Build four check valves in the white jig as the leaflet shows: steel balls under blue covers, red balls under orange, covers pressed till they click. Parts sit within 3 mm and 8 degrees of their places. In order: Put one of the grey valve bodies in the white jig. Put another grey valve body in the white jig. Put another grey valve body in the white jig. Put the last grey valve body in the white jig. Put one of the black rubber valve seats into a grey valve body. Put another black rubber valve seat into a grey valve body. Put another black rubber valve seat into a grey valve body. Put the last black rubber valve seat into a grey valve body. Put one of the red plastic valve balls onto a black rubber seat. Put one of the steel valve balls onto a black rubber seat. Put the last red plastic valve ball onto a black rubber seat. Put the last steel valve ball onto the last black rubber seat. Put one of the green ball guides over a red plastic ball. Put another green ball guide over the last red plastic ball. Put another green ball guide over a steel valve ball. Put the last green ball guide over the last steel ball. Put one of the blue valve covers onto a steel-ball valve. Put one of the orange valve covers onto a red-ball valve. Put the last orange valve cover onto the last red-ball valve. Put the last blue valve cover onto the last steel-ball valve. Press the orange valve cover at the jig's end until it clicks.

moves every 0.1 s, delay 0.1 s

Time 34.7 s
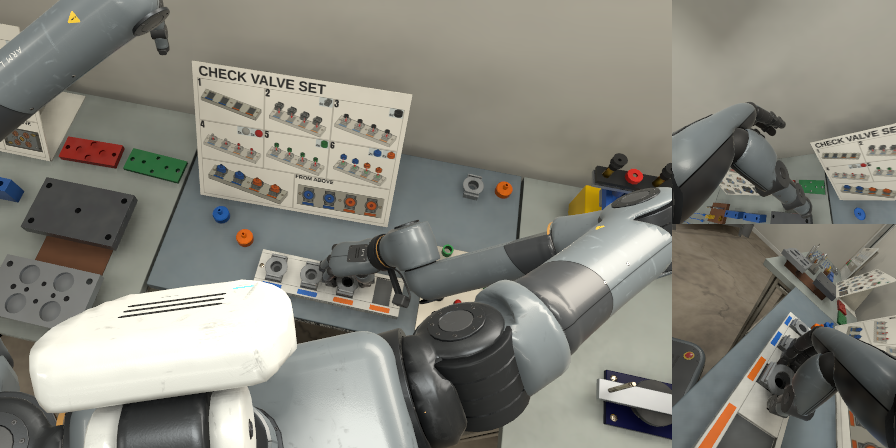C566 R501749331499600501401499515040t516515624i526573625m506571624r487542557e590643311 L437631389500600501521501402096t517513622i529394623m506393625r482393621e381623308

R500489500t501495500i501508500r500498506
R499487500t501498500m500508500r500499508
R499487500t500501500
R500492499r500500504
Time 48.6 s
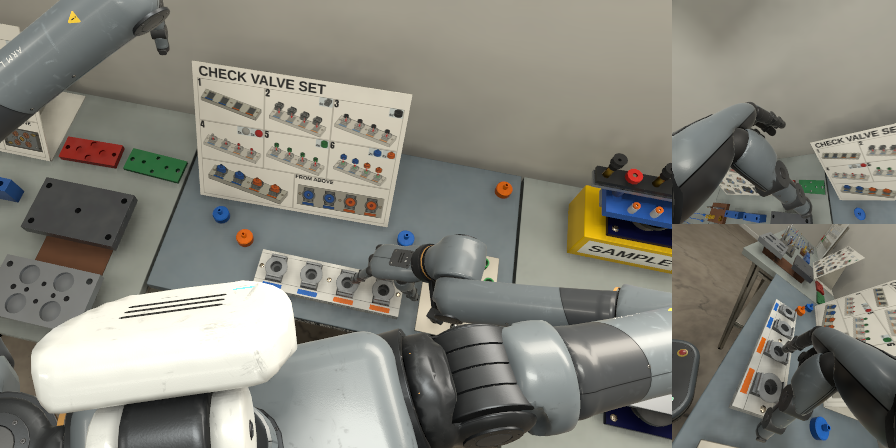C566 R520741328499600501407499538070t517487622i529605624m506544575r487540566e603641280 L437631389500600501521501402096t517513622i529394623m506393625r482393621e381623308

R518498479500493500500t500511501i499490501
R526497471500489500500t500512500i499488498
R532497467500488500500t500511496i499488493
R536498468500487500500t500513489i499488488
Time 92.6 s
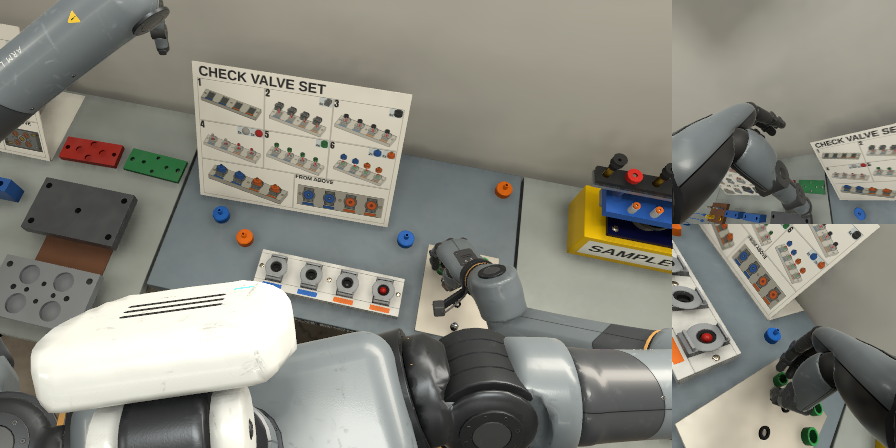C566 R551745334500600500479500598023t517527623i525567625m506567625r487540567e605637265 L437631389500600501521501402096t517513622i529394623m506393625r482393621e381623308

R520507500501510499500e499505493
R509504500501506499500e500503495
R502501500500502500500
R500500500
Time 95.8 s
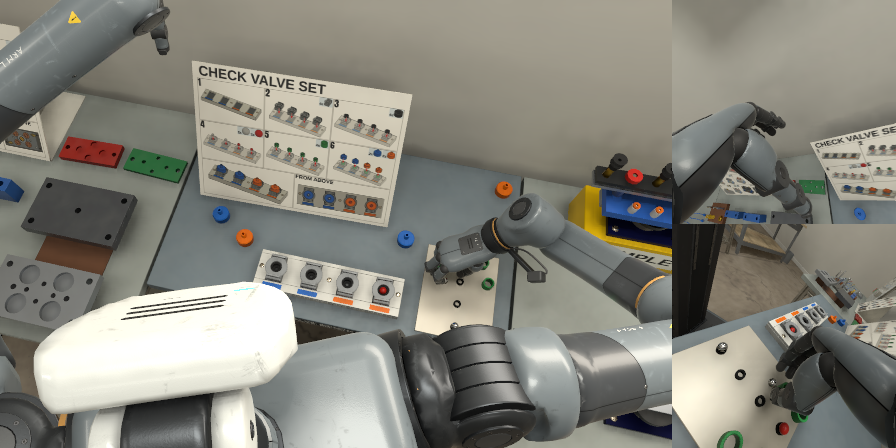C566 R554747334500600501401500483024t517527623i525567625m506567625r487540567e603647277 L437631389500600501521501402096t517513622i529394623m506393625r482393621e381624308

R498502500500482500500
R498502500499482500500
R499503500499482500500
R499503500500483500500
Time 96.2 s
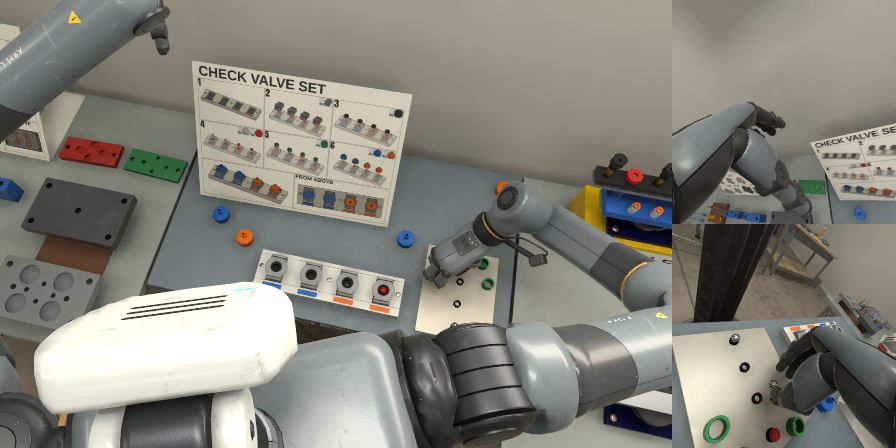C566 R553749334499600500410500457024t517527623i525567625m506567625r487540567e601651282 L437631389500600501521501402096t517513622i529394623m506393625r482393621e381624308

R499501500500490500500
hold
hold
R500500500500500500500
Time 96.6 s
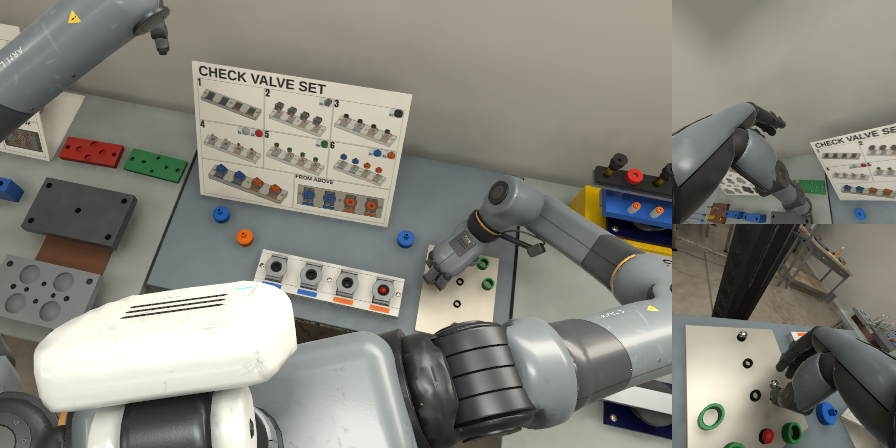C566 R552749334499600500416499446024t517527623i525567625m506567625r487540567e600653285 L437631389500600501521501402096t517513622i529394623m506393625r482393621e381624308

R500501500t500503500i500496499m500496499
R499509500t500505500i499494499m500494499
R499516500t500505500i499494500
R499512500t500504500m500495500
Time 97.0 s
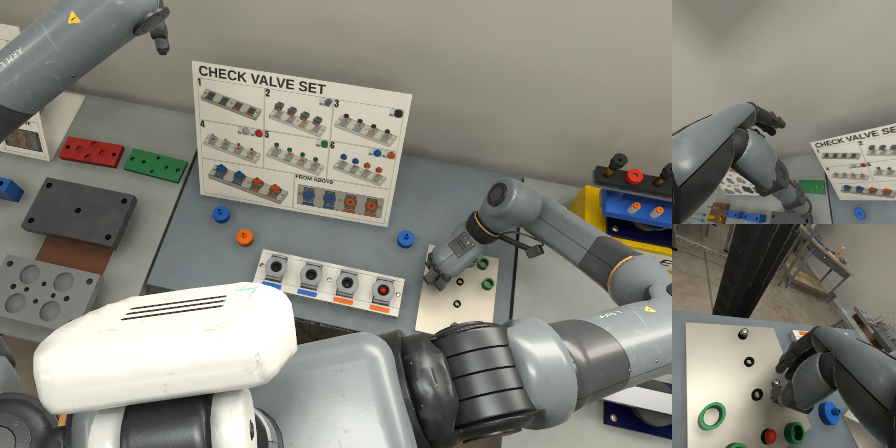C566 R552752334499600500416499445016t517530623i525563624m506563624r487540567e600654285 L437631389500600501521501402096t517513622i529394623m506393625r482393621e381624308

Rt500504500i500496500m500496500
R500500500t500504500i500495500m500496500
Rt500504500i500495500m500495500
Rt500499500i500499500m500496500
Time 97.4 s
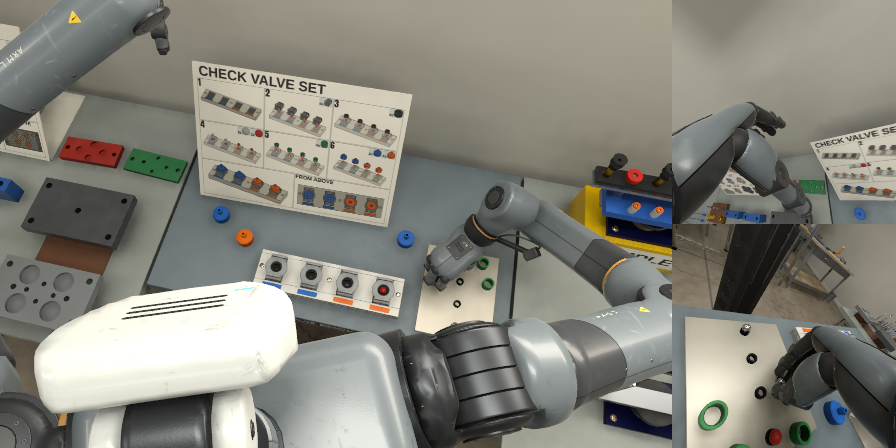C566 R552754334499600500416499446008t517534624i525558625m506558624r487540567e599657286 L437631389500600501521501402096t517513622i529394623m506393625r482393621e381624308

Rt500499500m500495500
Rt500503499i500497499m500500499
R500499500t501507498i500496499m500500499r500500498
R500495500r500500497
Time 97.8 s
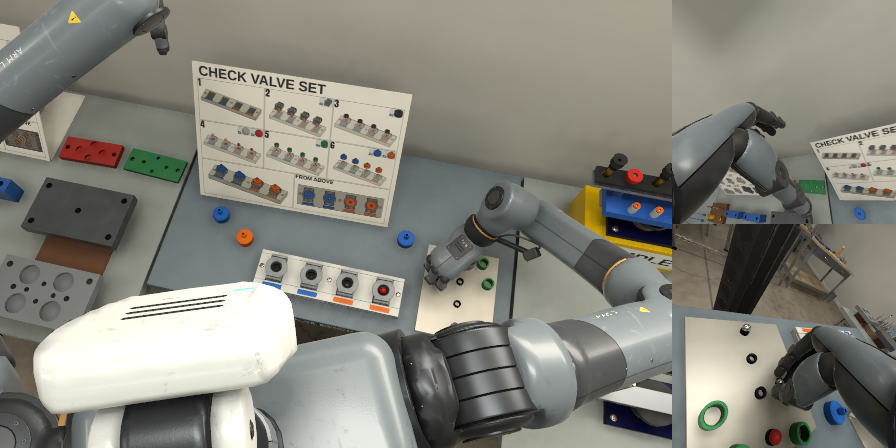C566 R552754334499600500416499446007t517533624i524557625m506555624r487540567e599657286 L437631389500600501521501402096t517513622i529394623m506393625r482393621e381624308

R498490500t501506499
R490483500500504500500r500500497
R480479500500509500500t500504499r500501498
R467482499500513500500r500501498
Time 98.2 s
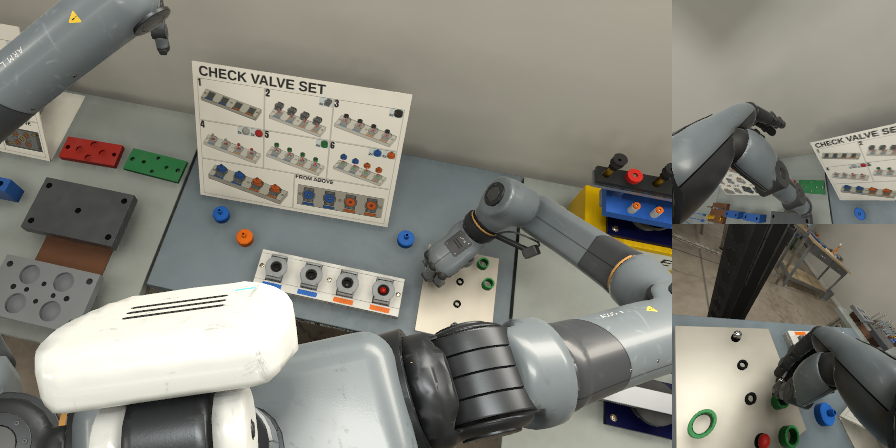C566 R549748334500600500414500449005t517534624i524557625m506556624r487540563e600654285 L437631389500600501521501402096t517513622i529394623m506393625r482393621e381624308

R455487500500515500500
R450491501500515500500
R449493501500515500500
R449494501500516501500
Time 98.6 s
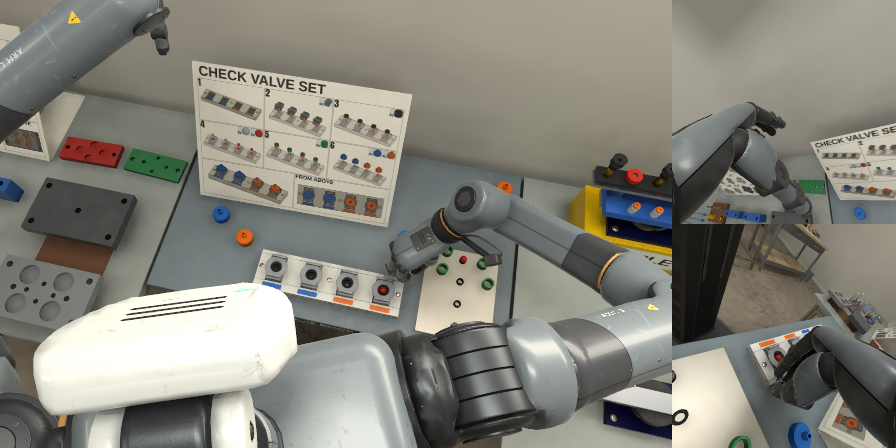C566 R530743334500600500405501469005t516534623i524557625m506556624r487541562e600653286 L437631389500600501521501402096t517513622i529394623m506393625r482393621e381624308

R449494501500516501500
R449494501500516501500e490516511
R449494501500516501500e488517514
R449495501500515500500e486518518
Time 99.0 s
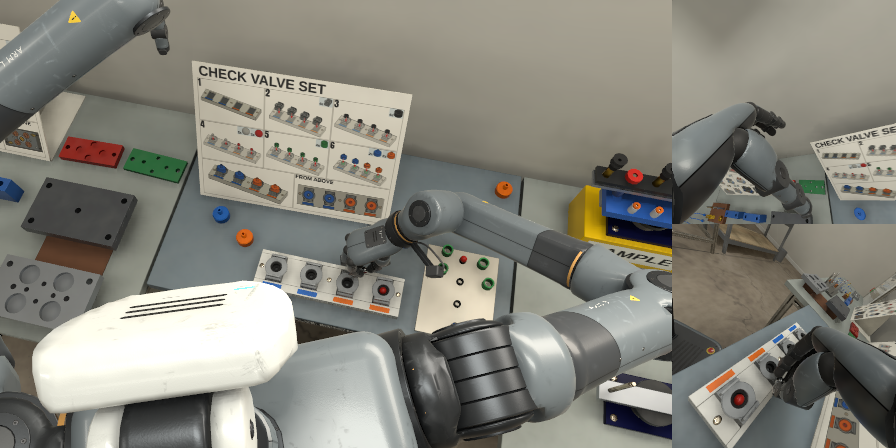C566 R508740335500600500400500493005t516534623i524557625m506556624r487541562e597658291 L437631389500600501521501402096t517513622i529394623m506393625r482393621e381623308

R450498501500515500500e483520519
R456505501500515500500e481523515
R465513500500513500500
R481516500501508501500
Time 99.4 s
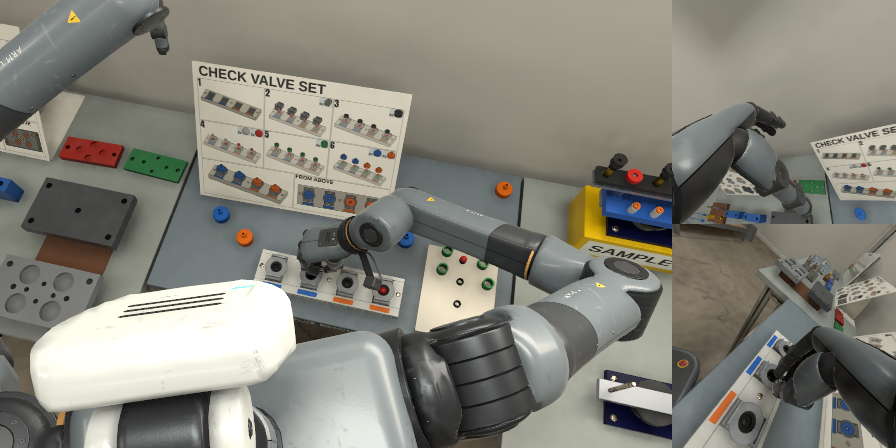C566 R487741335500600500401500515005t516534623i524557625m506556624r487541562e589667298 L437631389500600501521501402096t517513622i529394623m506393625r482393621e381623308

R494515499501504501500
R500510499
hold
Rt502504499i500496499
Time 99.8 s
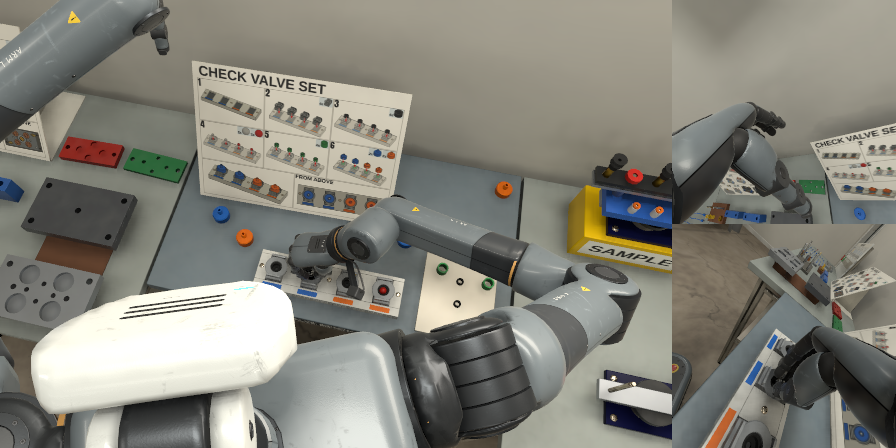C566 R484747335500600501402500521005t516534623i524557625m506556624r487541562e585673298 L437631389500600501521501402096t517513622i529394623m506393625r482393621e381623308

hold
Rt501503499i500497499
Rt500499500i500502500m500501500r500500501
R501500500500499500500t499494501i501507501m500505501r500499503
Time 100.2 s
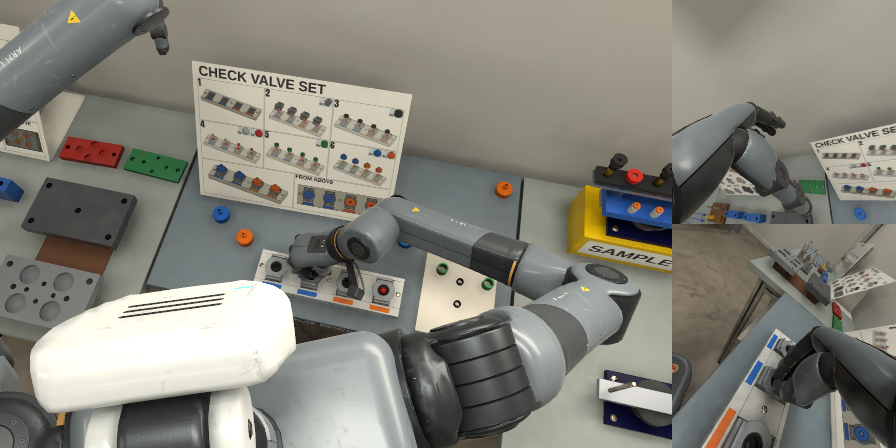C566 R484747335500600501402500521000t518537622i524554624m506555624r487541562e585673298 L437631389500600501521501402096t517513622i529394623m506393625r482393621e381623308

Rt499489501i501512501m500510501r500499504
R500499500500501500500t500492501
R499494500t500495500m500506500r500500502
R500487500
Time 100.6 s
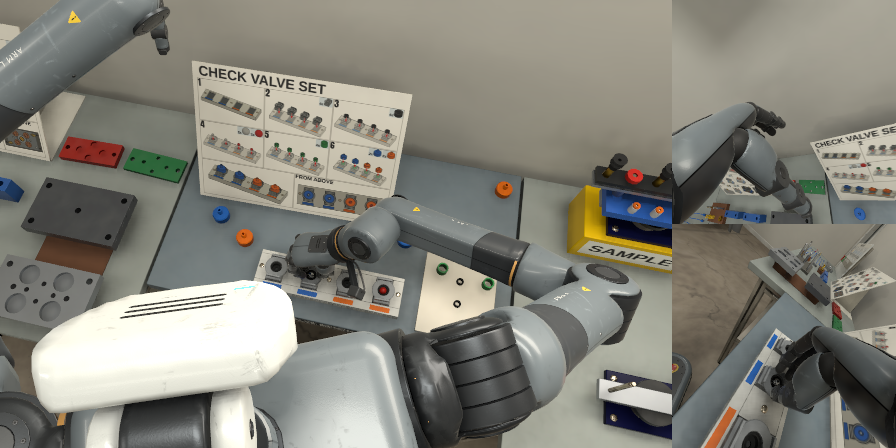C566 R484746335500600501402499521020t517528624i525565625m506564625r487540565e585673298 L437631389500600501521501402096t517513622i529394623m506393625r482393621e381623308

R500476500r500500501
R500470499
R499478499
hold
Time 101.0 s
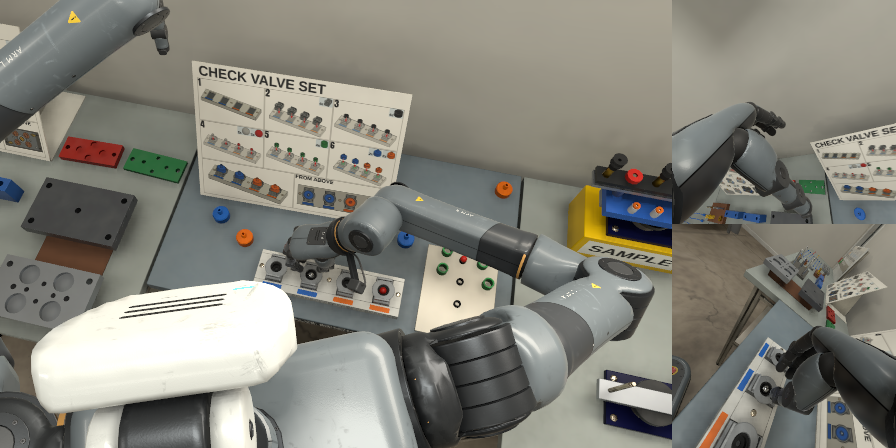C566 R484736335500600501402499521022t517528623i525566625m506566625r487540566e588669299 L437631389500600501521501402096t517513622i529394623m506393625r482393621e381623308

hold
hold
hold
R499498499499500502500
R498494497498501505500
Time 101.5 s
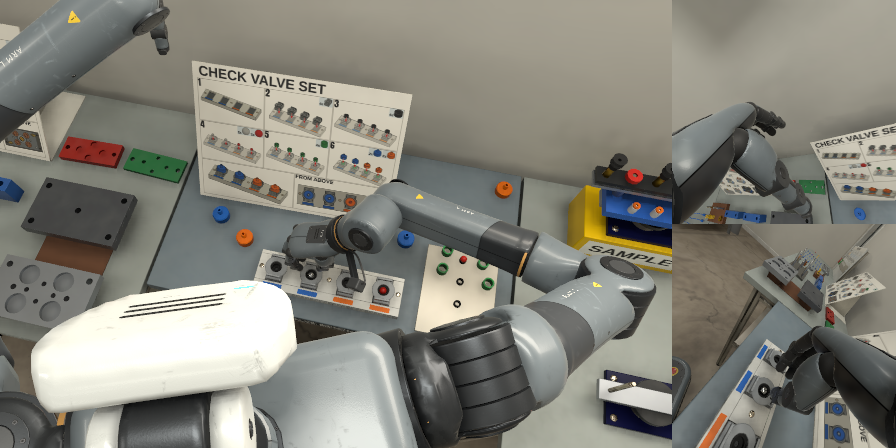C566 R484735335500600501402499521022t517528623i525566625m506566625r487540566e588669299 L437631389500600501521501402096t517513622i529394623m506393625r482393621e381623308

R497491496497502508500
R496487497497504511500
R496483499497506514500
R498479503497509517500
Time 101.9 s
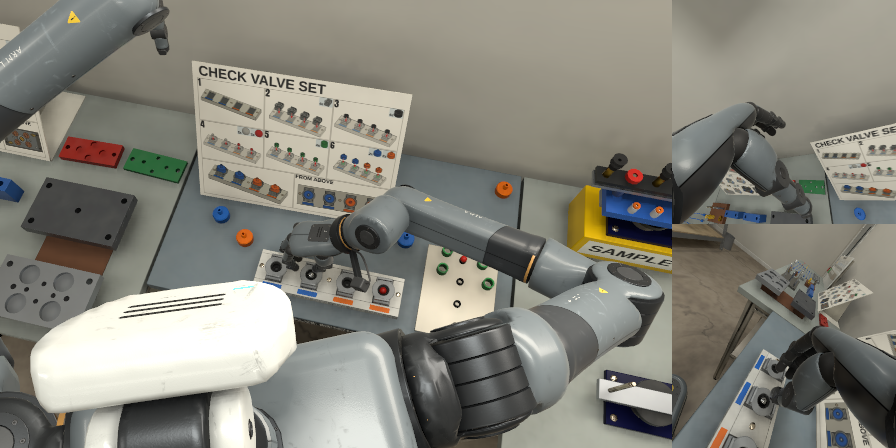C566 R482731334488599497404489524022t517528623i525566625m506566625r487540566e590668296 L437631389500600501521501402096t517513622i529394623m506393625r482393621e381623308

R503477508498513518500e512494476
R509476515499517518500e513491474
R517477523499520516500e512491473
R527481529500524513500e512488472
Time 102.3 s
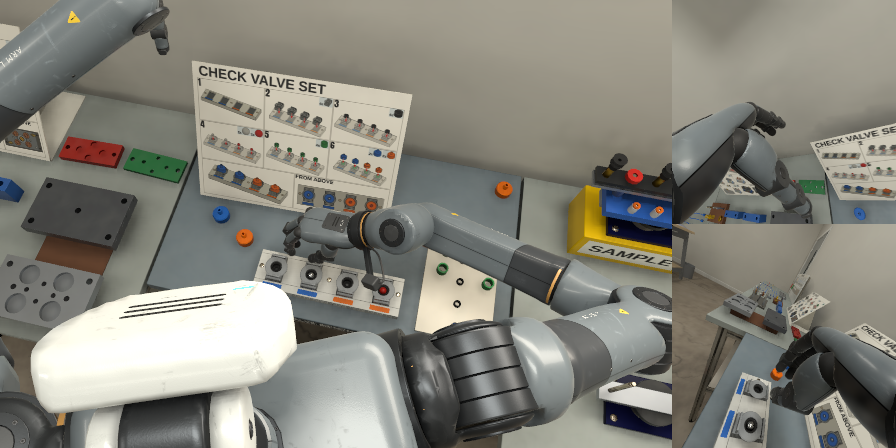C566 R482721337463593499416467542022t517528623i525566625m506566625r487540566e595665286 L437631389500600501521501402096t517513622i529394623m506393625r482393621e381623308

R537487533500528510500e511486472
R548495534499530506500e510485472
R559504532497531501500e509483473
R566512525495531496500e508481475
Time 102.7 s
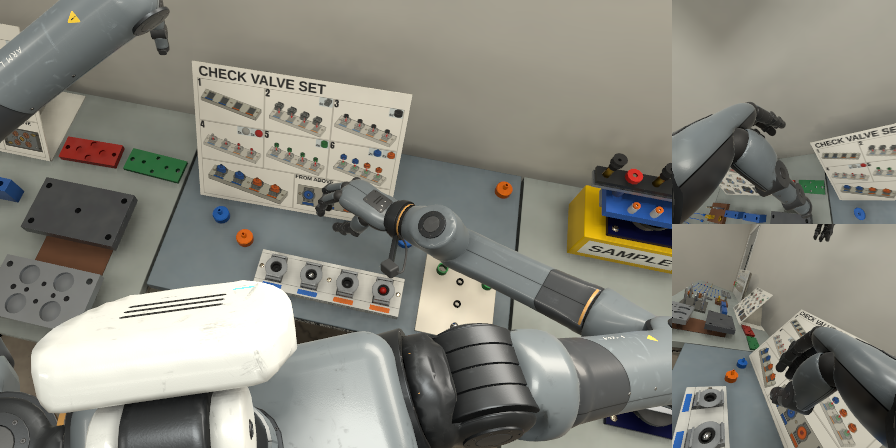C566 R498714352451586515444456571022t517528623i525566625m506566625r487540566e600659275 L437631389500600501521501402096t517513622i529394623m506393625r482393621e381623308

R570518517494530492500e507480478
R572524507491528489500e506480480
R570526497489525487500e504480485
R565527488487522486500e503481489
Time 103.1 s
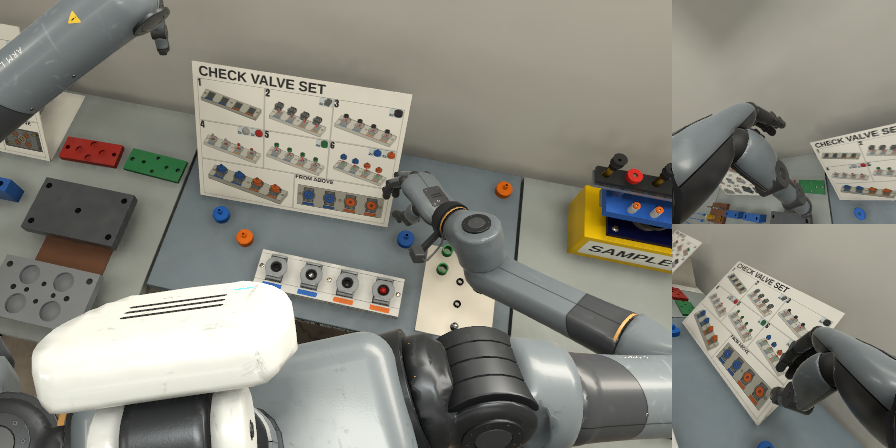C566 R528722360468592524477468592022t517528623i525566625m506566625r487540566e603650265 L437631389500600501521501402096t517513622i529394623m506393625r482393621e381623308

R557525482487518487500e502484491
R548522479487515488500e502486492
R539517479488512489500e501489495
R530513481490508492500e501490496
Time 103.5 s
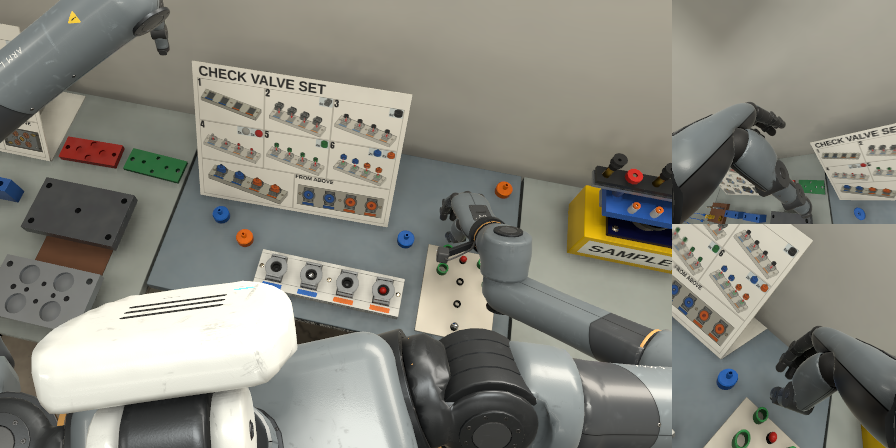C566 R555733353490599511500489599022t517528623i525566625m506566625r487540566e604643260 L437631389500600501521501402096t517513622i529394623m506393625r482393621e381623308

R520509485493505494500e501491499
R510504492496503496500e501494501
Re500499501
hold
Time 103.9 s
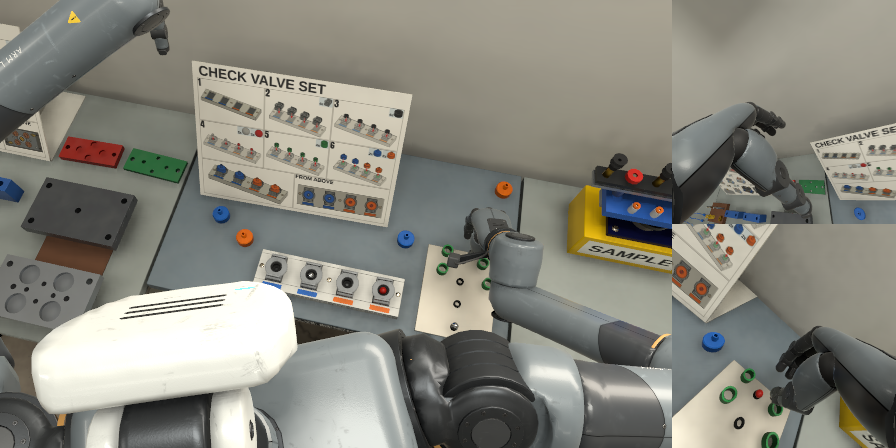C566 R564737347500600500509500600022t517528623i525566625m506566625r487540566e604640259 L437631389500600501521501402096t517513622i529394623m506393625r482393621e381623308

R500500500
hold
R499502499t500499500i500501500m500502500
R497507498
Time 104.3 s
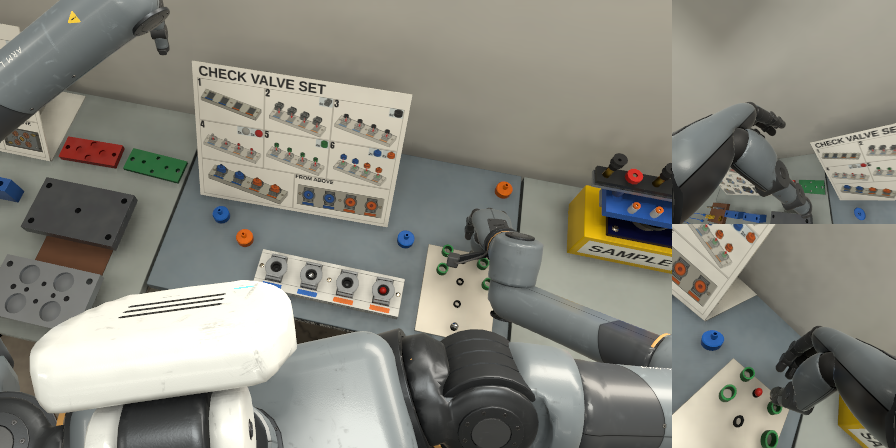C566 R564737347500600500509500600022t517528623i525566625m506566625r487540566e604640259 L437631389500600501521501402096t517513622i529394623m506393625r482393621e381623308

R496513497m500501500
R498519497
R500521499501500500500
R500517500
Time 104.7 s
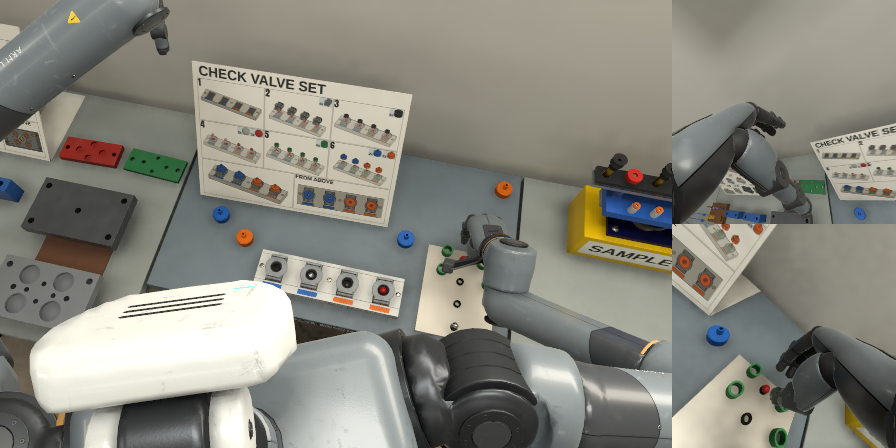C566 R563742346500600500509500600024t517527623i525567625m506567625r487540566e604646258 L437631389500600501521501402096t517513622i529394623m506393625r482393621e381623308

R500511500
R500505499
hold
R500500500
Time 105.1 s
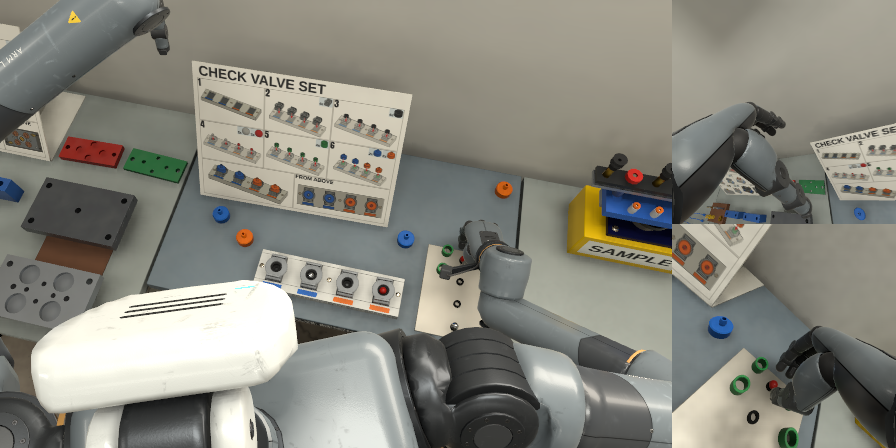C566 R563748346500600501509499600024t517527623i525567625m506567625r487540566e602651257 L437631389500600501521501402096t517513622i529394623m506393625r482393621e381623308

R500500500
R500503500t500503500i500495499m500496500
R500511500t500504500i499494499m500495500
R500516500t500504500m500495500
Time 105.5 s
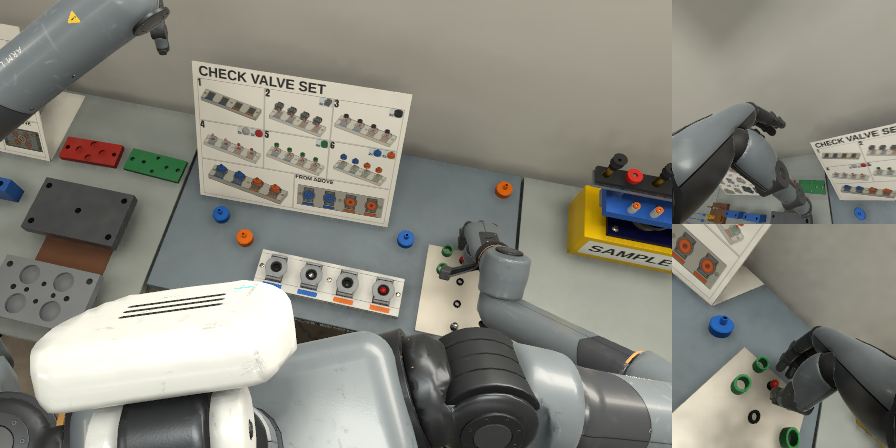C566 R563749346500600501509499600021t517528623i525565625m506565625r487540566e602652257 L437631389500600501521501402096t517513622i529394623m506393625r482393621e381623308

R499510500t500504500i500496500m500495500
R499503500t500503500i500497500m500495500
Rt500503500i500497500m500495500
R500500500t500503500i500496500m500495500
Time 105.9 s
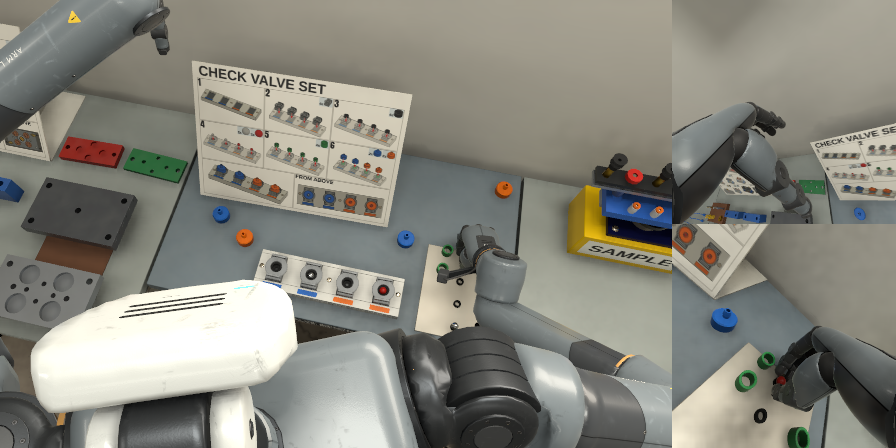C566 R563753346500600501509499600010t517532623i525560624m506559625r487540566e601656256 L437631389500600501521501402096t517513622i529394623m506393625r482393621e381623308

Rt500504500m500495500
Rt500499500i500496500m500494500
Rt500503499i500500499m500499499
R500499500t500504498i500500499r500500498
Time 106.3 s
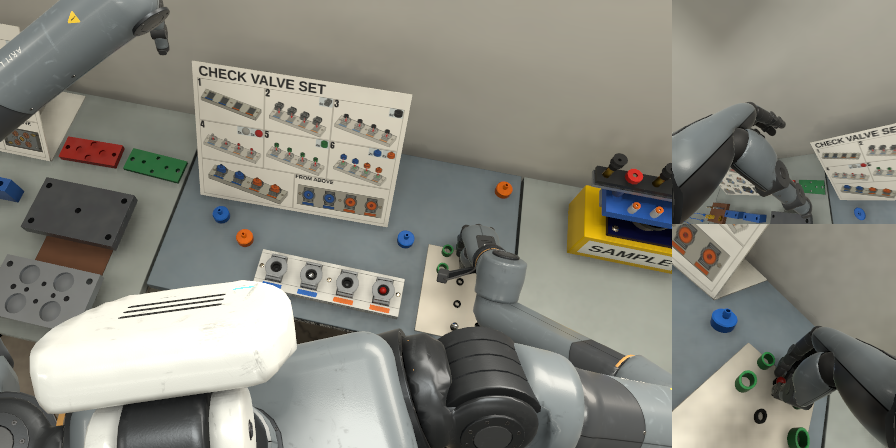C566 R563753346500600501509499600007t517532624i524557625m506555626r487540566e601656256 L437631389500600501521501402096t517513622i529394623m506393625r482393621e381623308

R500494499500499500500r500500497
R498488499500497500500t500505499i500499500m500498499e505485506
R491483498500490501500t500503500i500498500r500500497
R484482496500484501500r500501498
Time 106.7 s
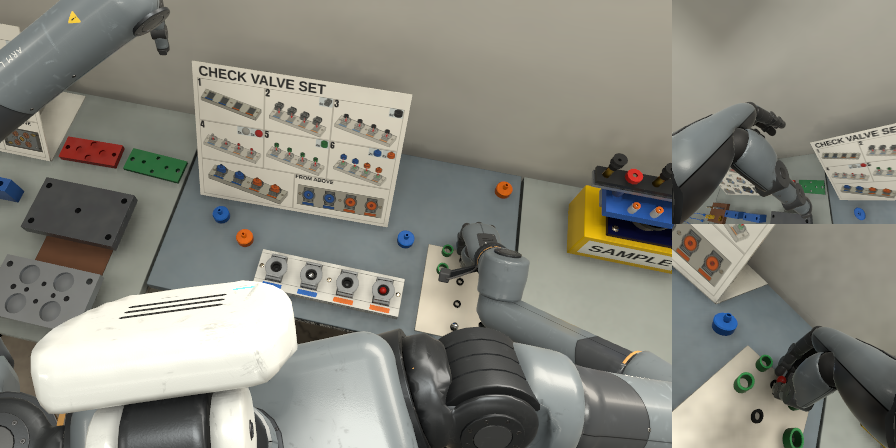C566 R562749345500600501505499600007t517534623i525559624m506556625r487540564e602653257 L437631389500600501521501402096t517513622i529394623m506393625r482393621e381623308

R477486495500482500500
R472492494500482500500
R471495493500482500500
R472496493500481500500
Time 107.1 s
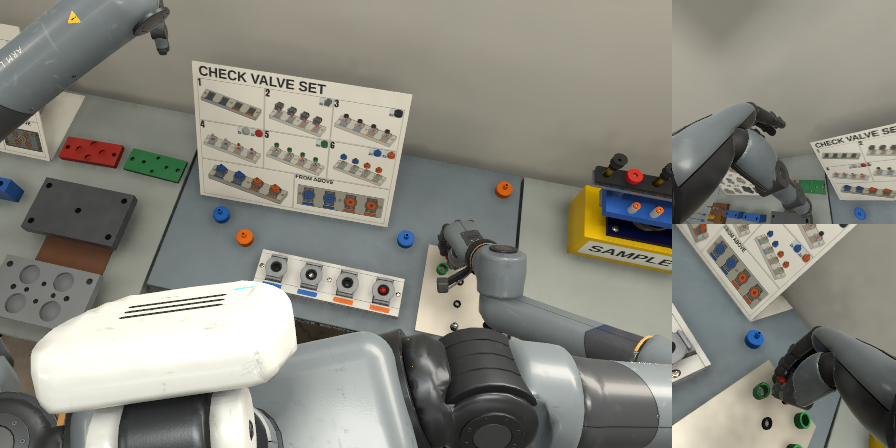C566 R552744343500600501478499598007t517533624i524558624m506556625r487541562e604645262 L437631389500600501521501402096t517513622i529394623m506393625r482393621e381623308

R472497493499481500500
R471498493499482500500
R472498493500482501500
R472498493500481501500
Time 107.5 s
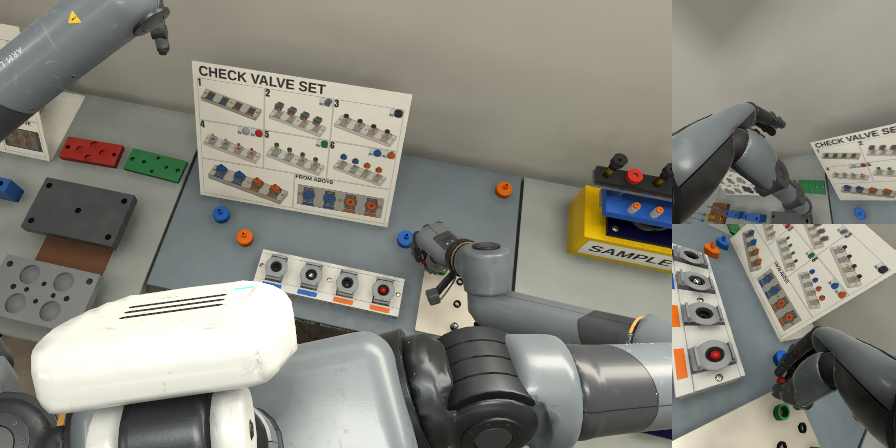C566 R539743340500600501451499587007t517533624i524558624m506556625r487541562e604642269 L437631389500600501521501402096t517513622i529394623m506393625r482393621e381623308

R472498493500481500500
R472498493500482500500
R472497493499482500500
R472498494499482500500
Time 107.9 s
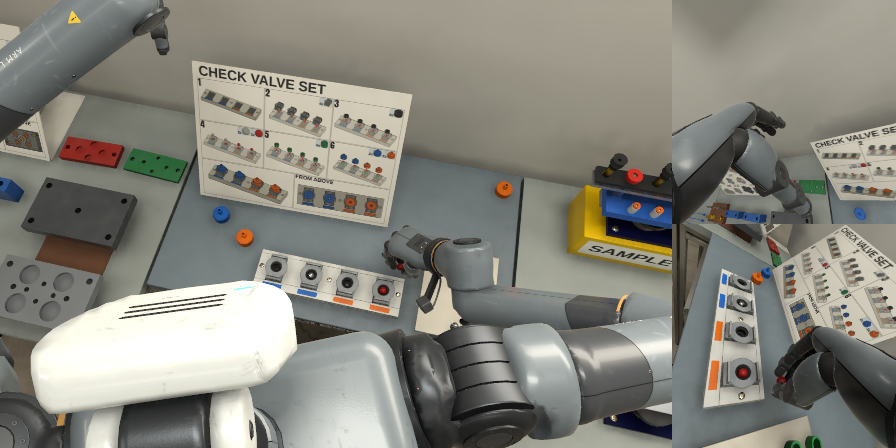C566 R526742337500600501429499570007t517533624i524558624m506556625r487541562e604641277 L437631389500600501521501402096t517513622i529394623m506393625r482393621e381623308

R472498494500482501500
R472498493500482501500
R471498493500482500500
R471499493499482500500e491500530
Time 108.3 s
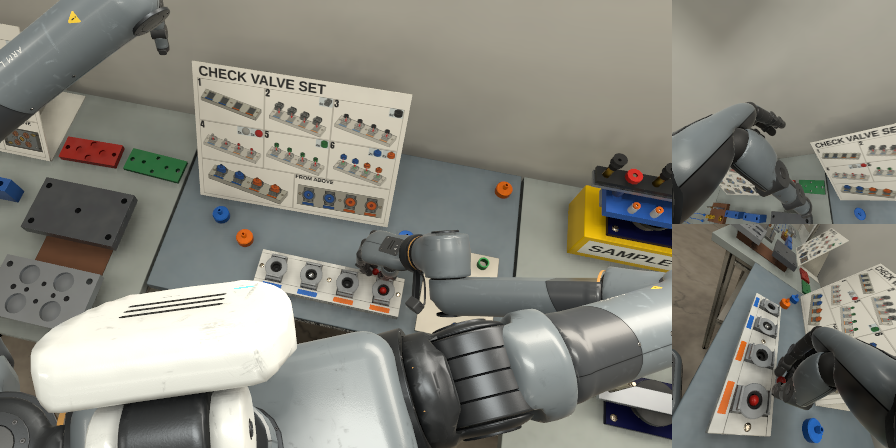C566 R514741334499600501412499547007t517533624i524558624m506556625r487541562e601642288 L437631389500600501521501402096t517513622i529394623m506393625r482393621e381623308

R472502493499481501500
R475506495500483501500
R485512497500489500500
R495513499500494500500t501504499r500500499
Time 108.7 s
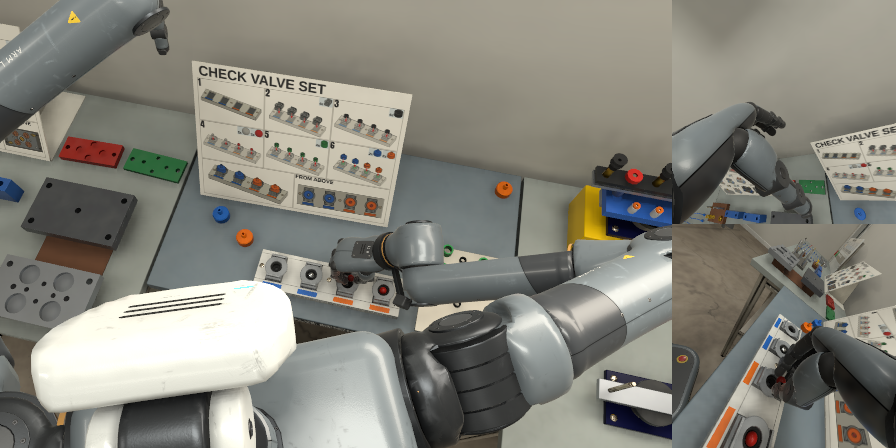C566 R502743331499600501403498523007t517533624i524558624m506556625r487541562e597644300 L437631389500600501521501402096t517513622i529394623m506393625r482393621e381623308

R500508499
R500502500
hold
hold
